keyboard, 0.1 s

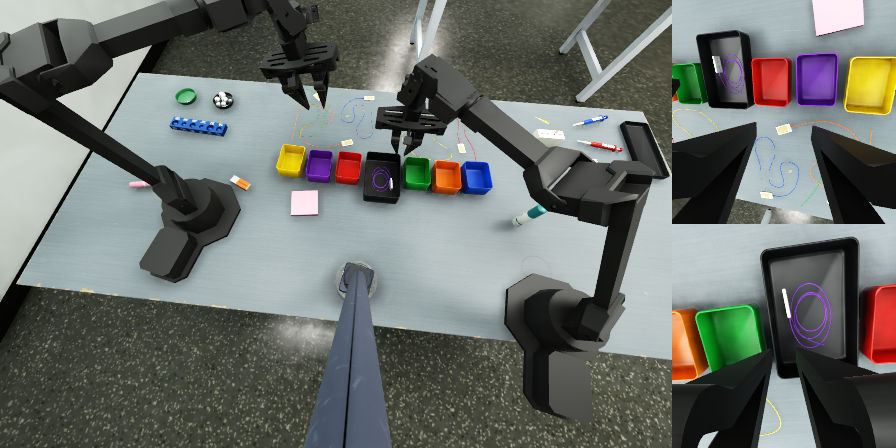R 166 510 408, 3 100 -4, -99 4 17, 16. L -46 404 452, 27 96 -4, -94 28 20, 36. Camera 1503, 0 93 38, 100 0 0

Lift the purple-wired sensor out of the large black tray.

R> a2 f11 s3 q2 l1 L> d7 f4 s10 q1 l4
